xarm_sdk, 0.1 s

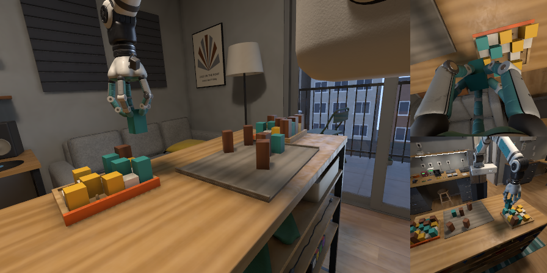R 712 126 223, 0 0 -100, 85 53 0, 37, tips 0 -26 146, 25 -7 146, 16 21 146, -16 22 146, -28 -9 147. Base. Camera 122 285 257, 81 -55 -22, -58 -81 -8
arm.set_servo_cartesian([712.5, 126.3, 223.3, -179.8, 0.1, 122.2])
arm.set_gripper_position(199)
arm.move_thumb(0.0, -26.3, 146.4)
arm.move_index(25.3, -7.3, 145.8)
arm.move_middle(15.7, 20.6, 146.0)
arm.move_ring(-16.4, 21.8, 145.8)
arm.move_little(-27.6, -9.0, 146.6)
base.move(0.0, 0.0, 0.0)

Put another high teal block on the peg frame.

arm.set_servo_cartesian([725.4, 190.5, 223.4, -180.1, -0.2, 119.2])
arm.set_gripper_position(118)
arm.move_thumb(0.0, -15.4, 141.7)
arm.move_index(12.3, -10.3, 140.8)
arm.move_middle(3.7, 14.6, 141.0)
arm.move_ring(-8.3, 9.8, 138.8)
arm.move_little(-10.5, -4.6, 138.6)
base.move(0.1, 0.0, 0.0)
